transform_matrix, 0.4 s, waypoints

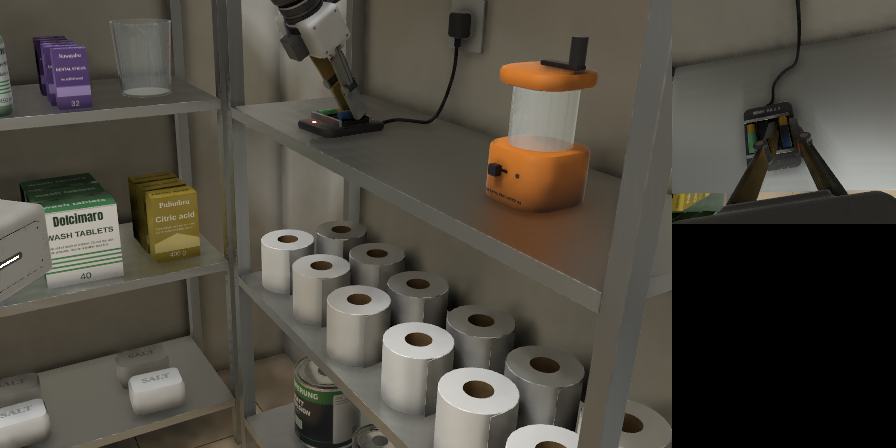R 360 699 48, 31 43 -85, 78 -63 -3, 21. Camera 643 -407 280, -25 90 -36, 96 27 1
matrix: 0.543 0.780 0.312 0.360 0.648 -0.625 0.434 0.699 0.534 -0.033 -0.845 0.048; gripper: 0.021

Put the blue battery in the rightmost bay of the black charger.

matrix: 0.543 0.780 0.312 0.361 0.648 -0.625 0.434 0.701 0.534 -0.033 -0.845 0.057; gripper: 0.028
